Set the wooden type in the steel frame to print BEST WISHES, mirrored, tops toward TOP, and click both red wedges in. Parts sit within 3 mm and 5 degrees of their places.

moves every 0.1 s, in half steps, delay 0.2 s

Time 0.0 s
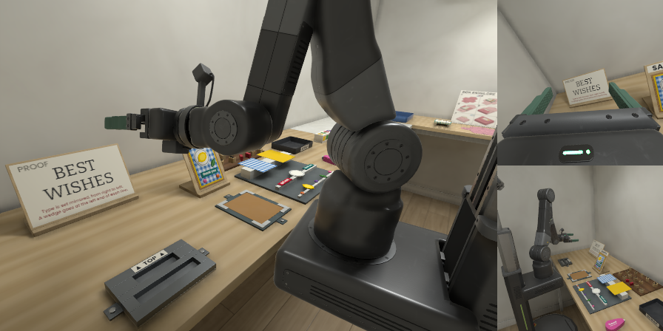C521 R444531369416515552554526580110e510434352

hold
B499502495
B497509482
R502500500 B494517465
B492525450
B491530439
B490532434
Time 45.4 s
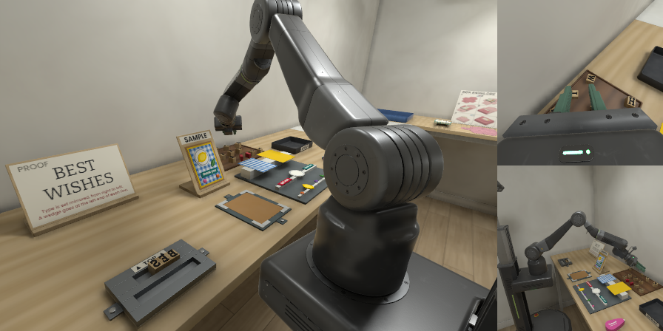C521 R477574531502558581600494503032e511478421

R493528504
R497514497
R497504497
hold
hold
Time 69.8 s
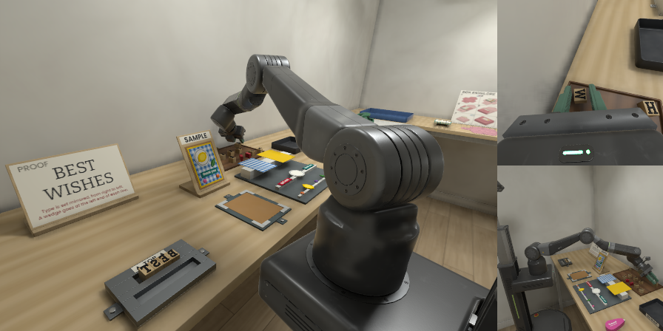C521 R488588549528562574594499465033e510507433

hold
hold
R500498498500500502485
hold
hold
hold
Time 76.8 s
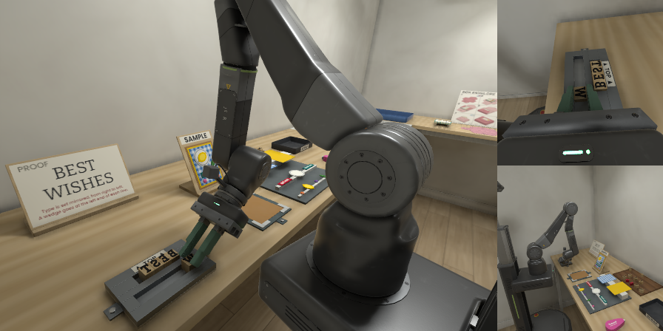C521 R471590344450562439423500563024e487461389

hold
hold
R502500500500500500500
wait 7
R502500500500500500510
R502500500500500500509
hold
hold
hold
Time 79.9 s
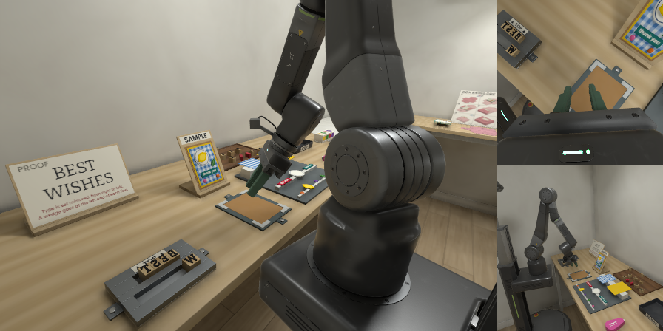C521 R502577398450587501496497600033e531434375

R522492637505542495500
R508494638504538499500
R495498637500532502500
R483500636499530504500
R467502631499526504500
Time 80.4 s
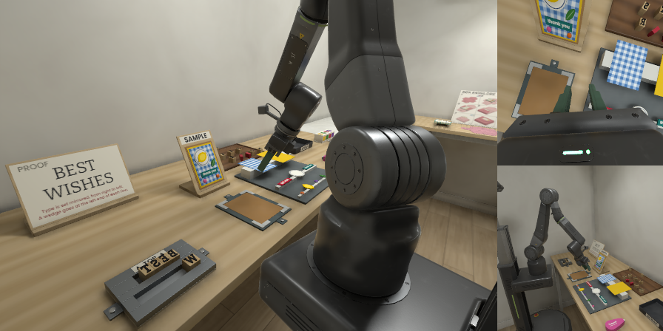C521 R510574435460589523535491593033e533437381

R454502626499524504500
R443504622499522504500
R435508618501520506500
R431510615501520506500
R428508614504520507500
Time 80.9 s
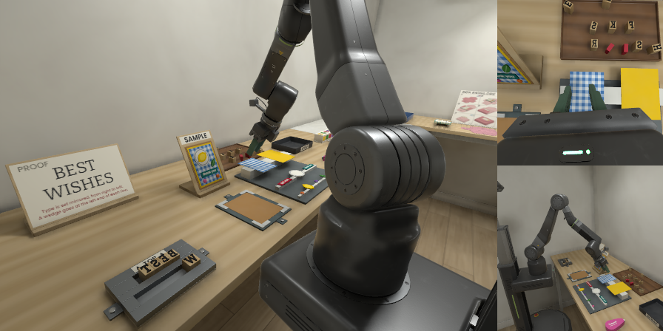C521 R501575470463588530556495582033e526447396

R424508612506520509500
R424510612506520509500
R421510611509520510500
R420510605511520512500
R419512593513516511500
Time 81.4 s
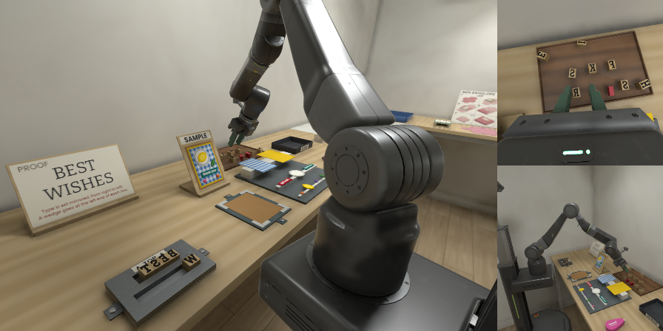C521 R482577501464585539571498570033e515463410

R426514577511514512500
R443522555508510508500
R464528531505506505500
R482526512503504503500
R494516501
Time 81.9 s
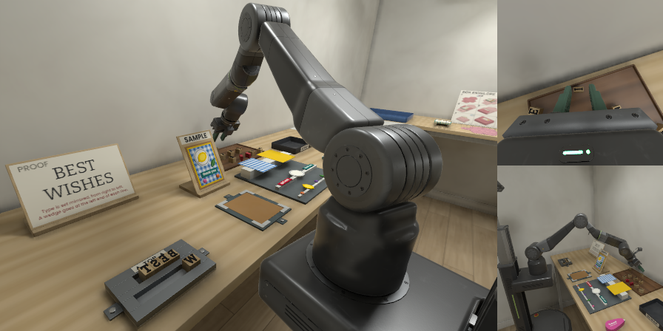C521 R463581524463578551581500559033e504482420

R497508497
hold
R500500498
hold
hold
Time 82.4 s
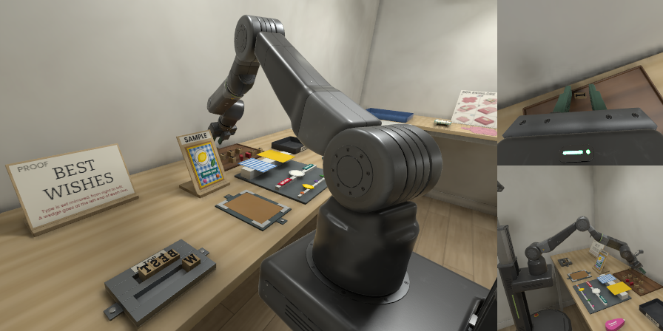C521 R461585526463576553582500558033e502486421

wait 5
R499496496
hold
hold
hold
R499506496500498500500
R497514497
R500518498500498500500
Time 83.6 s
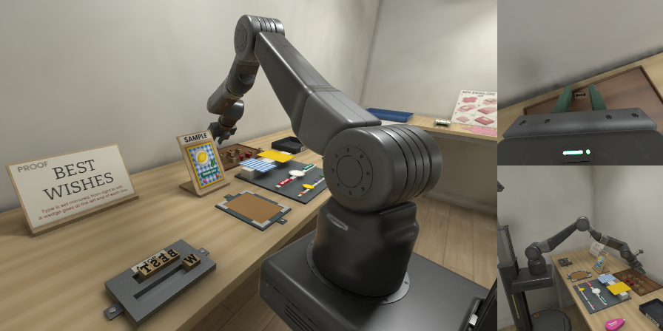C521 R461585526463577552582500558033e502486421

R500518498
R500512498
R500506498
hold
hold
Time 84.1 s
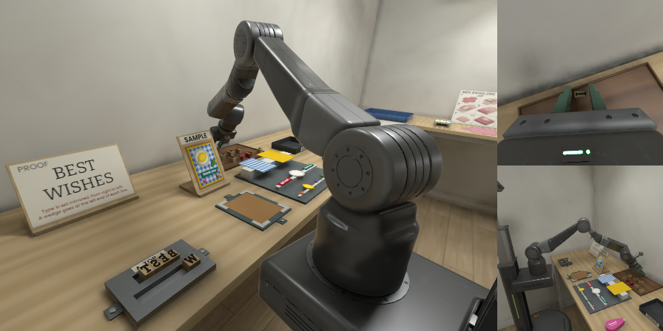C521 R461590525462577552581500559033e502489422

hold
R500498498500500500485
hold
hold
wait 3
R501488498
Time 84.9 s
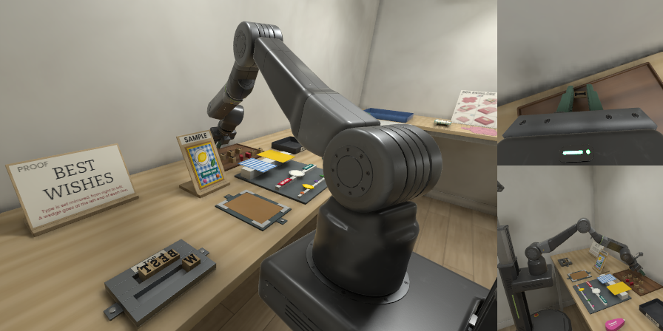C521 R461590525462577552581500559024e502489423

R501470498500500500493
R504450489500498500504
R511440475500494498500
R526444447499490494500
R542460410494486491500
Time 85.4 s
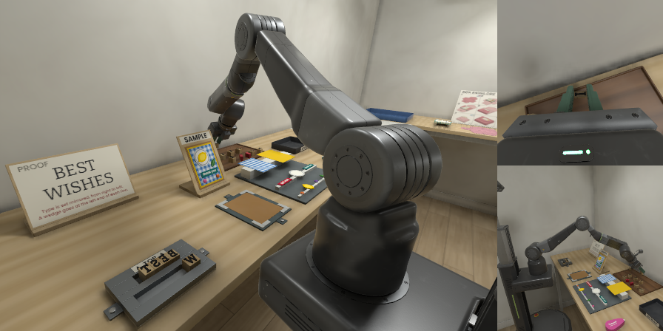C521 R461583524461577551580500560024e503485421

R553470387489482490500
R558474380489480490500
R559476377491480490500
R557478378494480491500
R556478378496480493500
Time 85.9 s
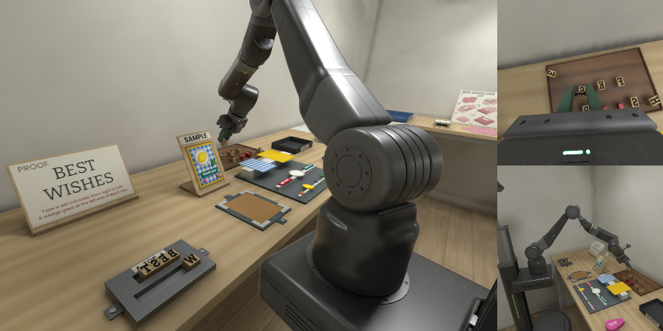C521 R474573498461582541570498571024e511463409

R555478376497480495500
R548480374499478494500
R540486371501476496500
R528492368501474496500
R517496364501472496500
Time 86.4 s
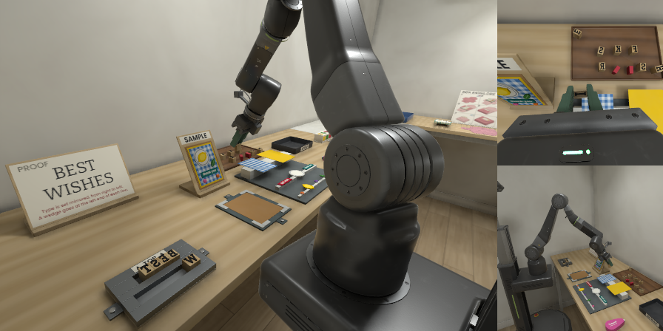C521 R488568466459585532555495583024e521445391

R505502363501468496500
R492510362499464496500
R478516363497458497500
R464522367498454499500
R455526371498452500500
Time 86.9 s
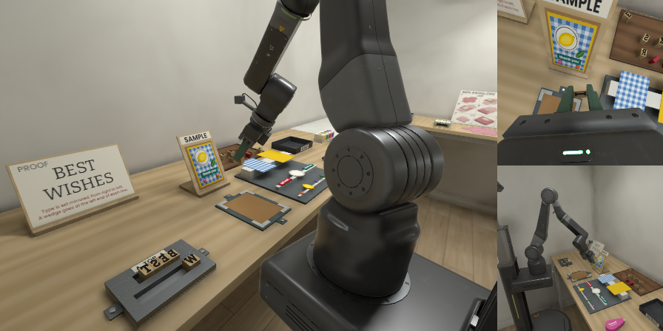C521 R490568430454586521529492595024e526435375

R449530372496450501500
R447532371493448504500
R449530370491446506500
R453524369491446506500
R456522366490448509500
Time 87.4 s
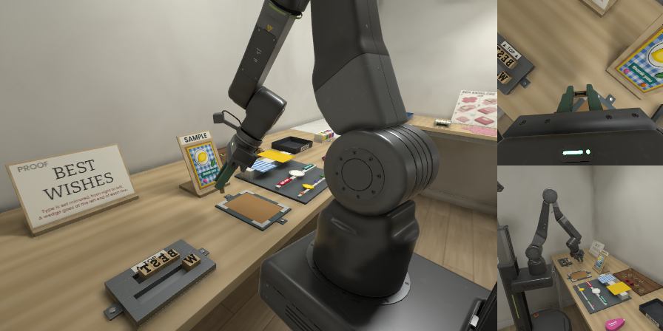C521 R478576395450586496484495599024e519435370

R464516363488448511500
R474510362488448511500
R485504366490450511500
R491502375492454510500
R495506399492464508500
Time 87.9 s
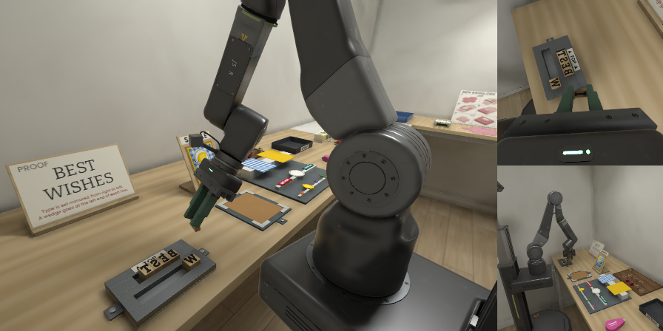C521 R469580359452581465440499580024e505439368

R498520433493476504500
R500526465496486501500
R499522488
R500514498
hold
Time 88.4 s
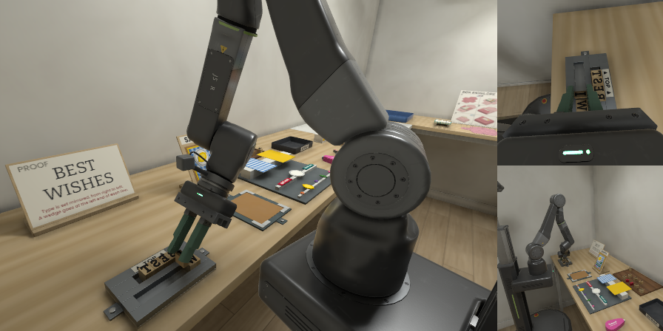C521 R468584340459577451423500563024e493444364

R502502500
hold
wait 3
R502500501
hold
hold
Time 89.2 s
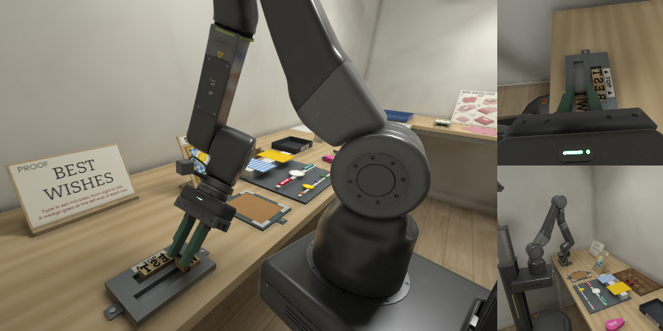C521 R467586340459577451423500563024e490446366

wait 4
R502500500
R502504500
R502506500
R500508500
R502510500
R502512500
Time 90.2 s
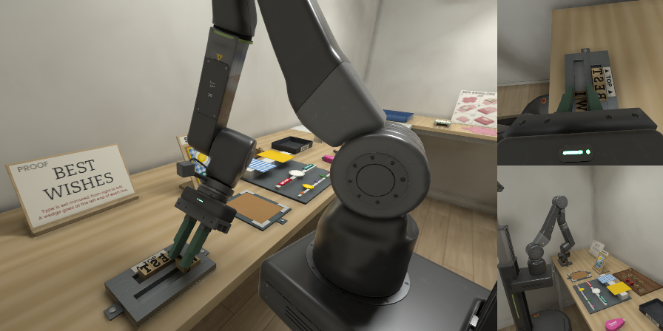C521 R468587340459577451423500563024e490447367

R502510500
R502510500
R502508501
R505506503
R505502503
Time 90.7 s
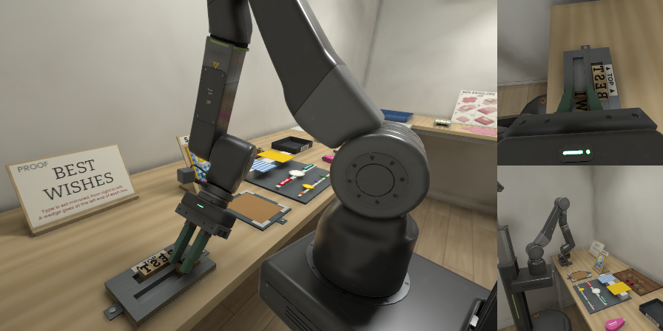C521 R468590340459577451423500563024e486450369

R504502501500500500500
hold
hold
R502500500500500500500
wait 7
R502500500500500500510
R502500500500500500509
hold
hold
hold
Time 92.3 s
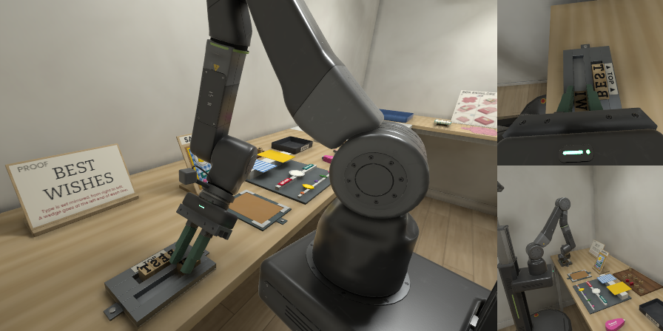C521 R468590340459576450423500563024e486451371

hold
R502494500
R502480500
R506464507500502500500
R519452530497514503500
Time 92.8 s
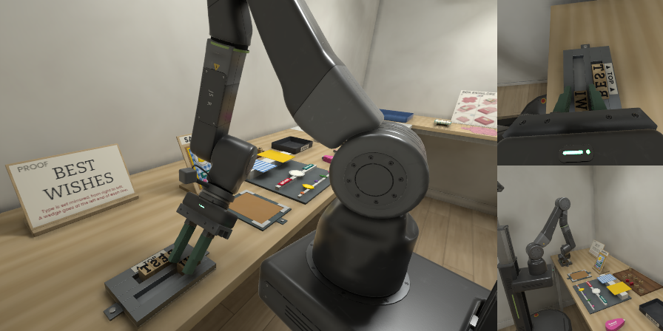C521 R468590341459576450423500563033e486451371

R534450558493528504500
R547462586486540503500
R553472605484548502500
R552478615482550502500
R550480616482546504500
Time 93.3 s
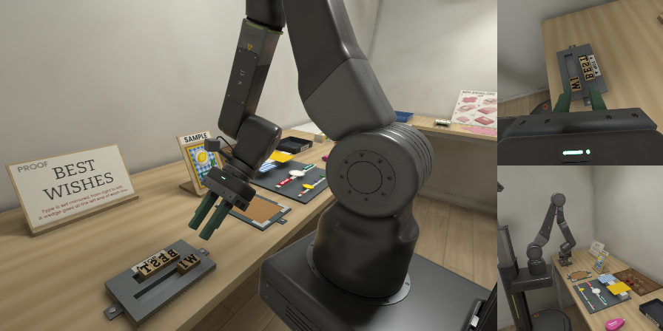C521 R476579355447572456440504580033e504442374

R548484618485540506500
R548484618489534507500
R546484619492526508500
R541484620494518510500
R533488622496510509500
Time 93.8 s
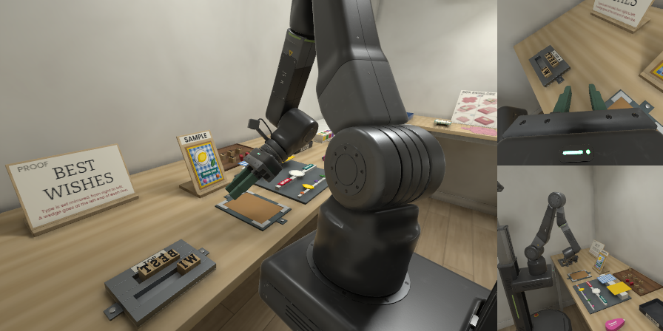C521 R488574384430564469470514595033e527443390

R525490622497504507500
R515492624501498504500
R505496624503492503500
R494500623502486501500
R485502621504484499500
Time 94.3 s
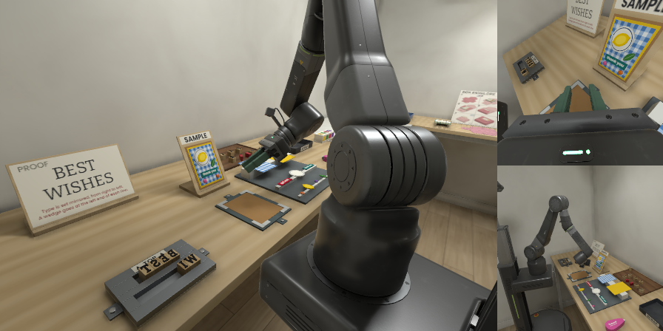C521 R497571421424558472476516596033e537448400

R474504617506482499500
R468506616507480496500
R462508616507480494500
R457510613509482494500
R455512613511482493500
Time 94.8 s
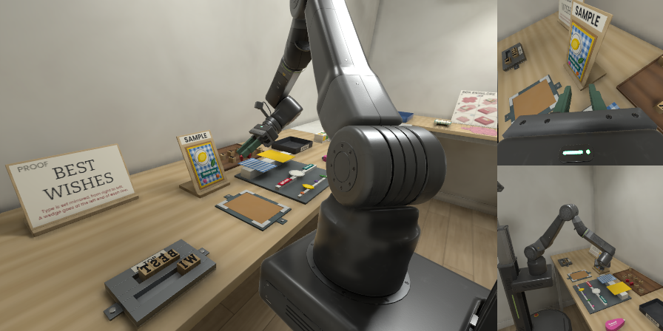C521 R491572454431560461460513591033e533462415

R453512614513484493500
R453514614517486492500
R450516610519488492500
R452518600519490493500
R454524583519492495500
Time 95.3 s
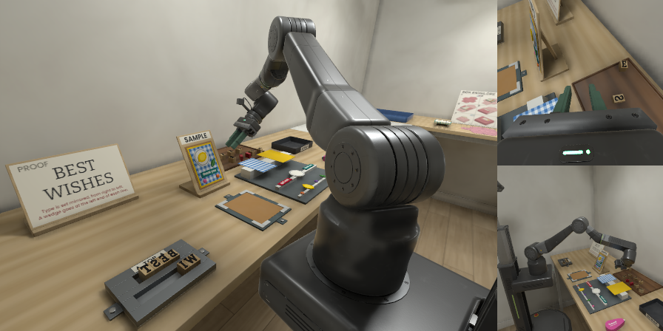C521 R480575486442570458447507585033e523484428

R467532553514496497500
R479536525506498499500
R492530508
R498518500502500500500
R500508498
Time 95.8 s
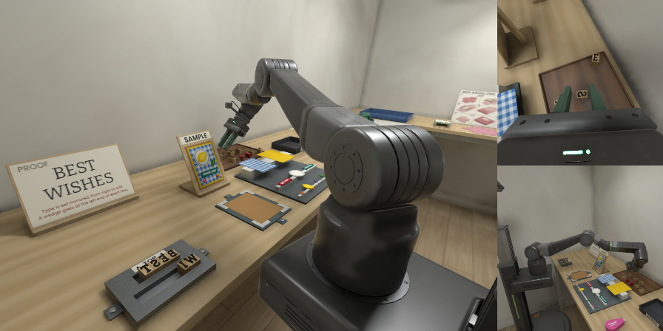C521 R471583502447576462442500582033e516508435

hold
hold
hold
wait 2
R499496496
R497496495
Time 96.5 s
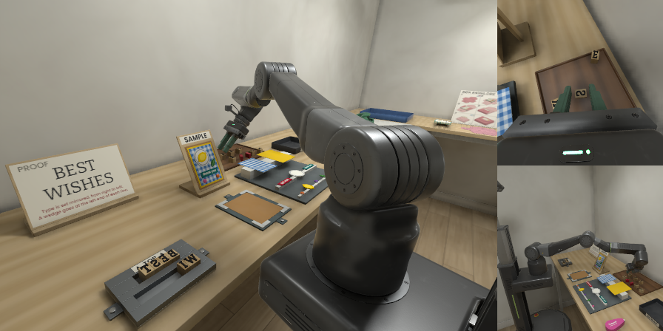C521 R471585502447576463442500582033e515510436

hold
R499498496
hold
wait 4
R501506498
R501514498500498500500
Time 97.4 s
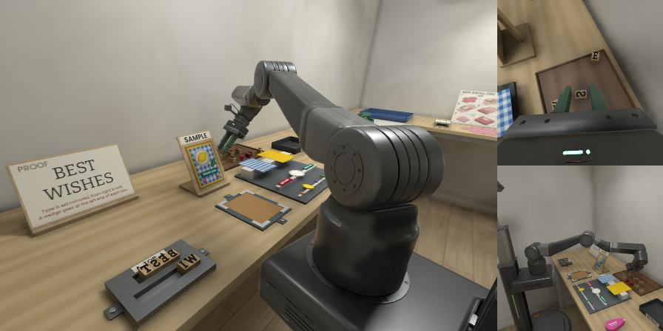C521 R471585502447576463443500582033e515510435

R500518498
R500516498
R499512496
R499508496
hold
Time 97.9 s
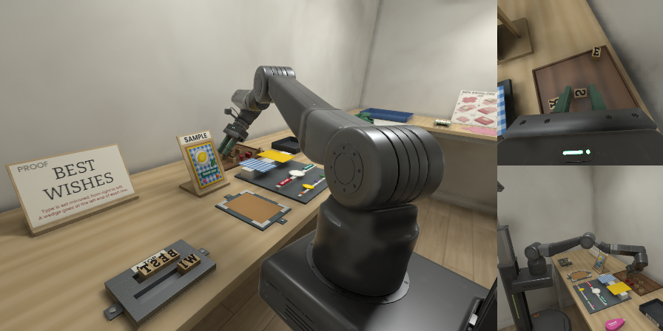C521 R471589502448576462442500581033e515513436

hold
hold
R501498498500500500485
hold
hold
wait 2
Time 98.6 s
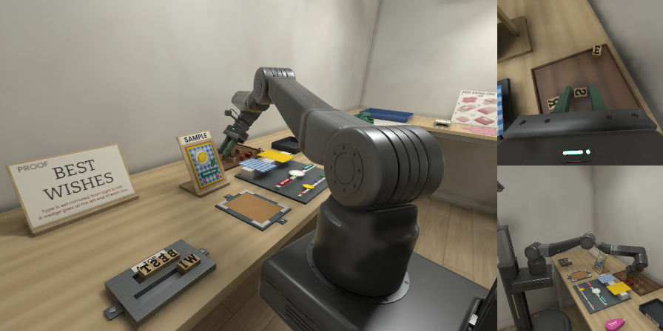C521 R471590502448576462442500581033e515514436

hold
hold
R500498498502500500493
R500486498502500500504
R499468496500500500500
R501446494500500502500
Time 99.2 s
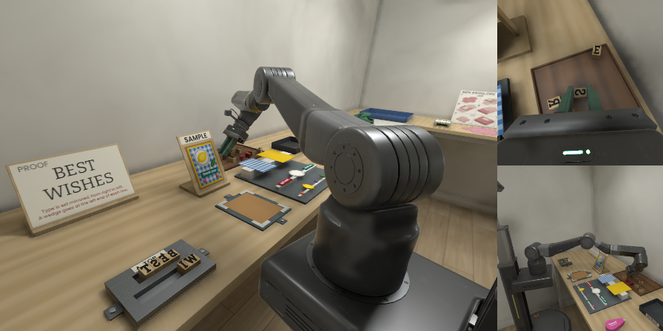C521 R471590502448577463442500581024e515513436

R503428493503502505500
R514416472501504506500
R529412440496508507500
R540420408490510509500
R546438389488512509500
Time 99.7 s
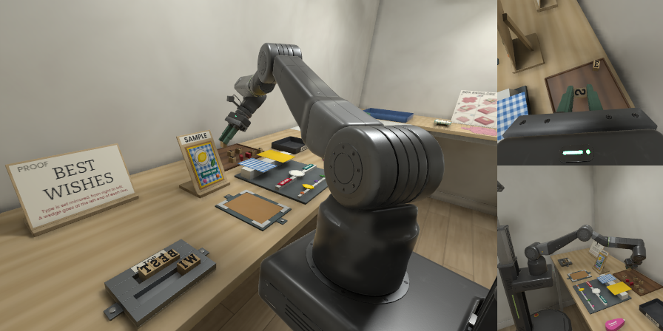C521 R473573498444575464444497583024e517499433

R544456381486512510500
R543466377488514509500
R543470377489516507500
R542472375493516506500
R538476374496518507500
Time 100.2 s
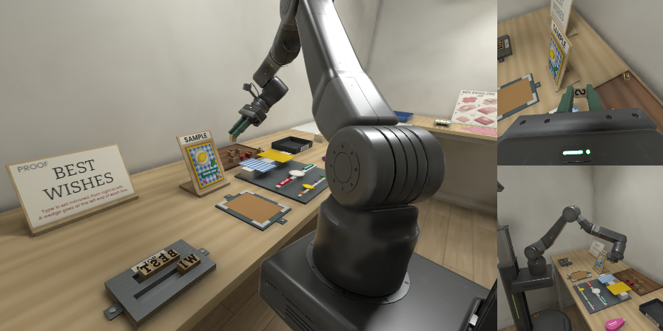C521 R485560468433566465455502589024e528465416

R534478375496518507500
R528482374497518505500
R519486372499518502500
R510492368500514500500
R501496366500510500500
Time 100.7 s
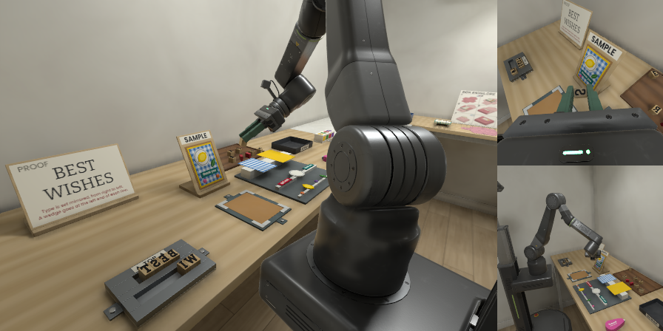C521 R494554435424561476472503596024e537444395

R492502368501506498500
R481508369503502497500
R471514369503494497500
R461518371503486495500
R454522375504478493500
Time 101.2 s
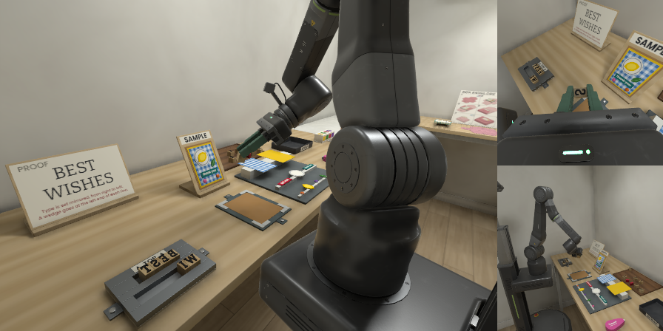C521 R492554399423562483479501598024e538433372

R450526376507470494500
R448528377509464494500
R447530379509458494500
R445536381509454494500
R444544384509452494500
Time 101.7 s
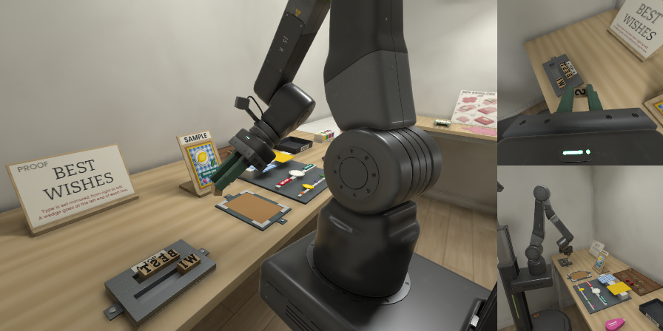C521 R480561365433568469455497589024e529430362

R447554397506454492500
R454566418504462491500
R467570448502476489500
R482564477500490490500
R495550495498496492500
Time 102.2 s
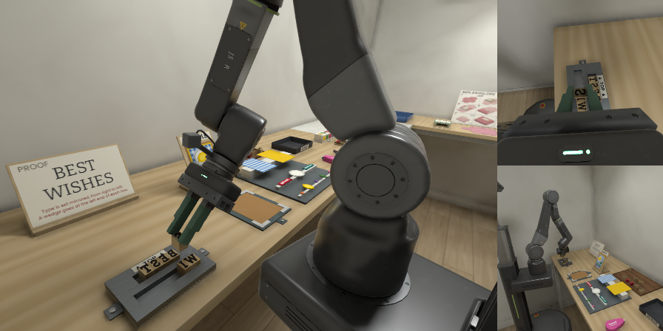C521 R468574340453574452426496567024e505437359

R500532500
R500516500
hold
R502500500
hold
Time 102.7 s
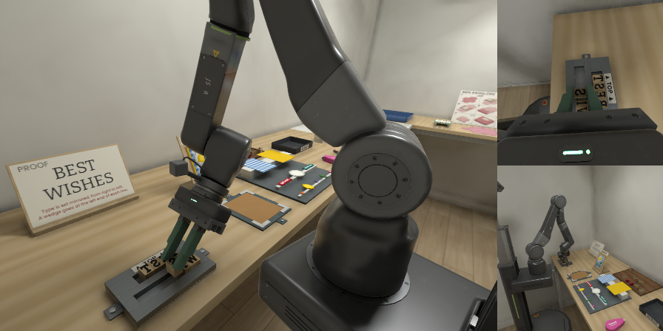C521 R465586337460576450422501563024e489446363

hold
hold
hold
R502500501
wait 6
R502502500
R502506501
